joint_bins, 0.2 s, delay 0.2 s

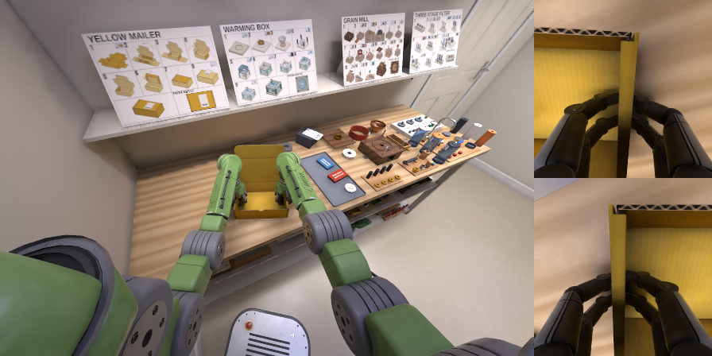R joints -22 36 35 18 33 -107 -48, 612 18 19, 0 -1 -100, -24 97 -1, 2, tips 18 -11 146, 18 7 144, -18 6 145, -18 -12 146. L joints 5 6 50 46 45 -127 -37, 562 240 19, 0 1 -100, -23 97 1, 3, tips 18 9 144, 18 -9 143, -18 -10 144, -18 9 144. Torso joints 751. Base. Head 10 48. Camera 112 15 736, 66 12 -75, 18 -98 0

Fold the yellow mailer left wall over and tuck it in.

129 137 118 126 128 131 118 0 128 128 128 128 128 128 128 128 128 128 128 128 127 123 132 129 127 128 138 0 128 128 128 128 128 128 128 128 128 128 128 128 128 128 128 128 128 128
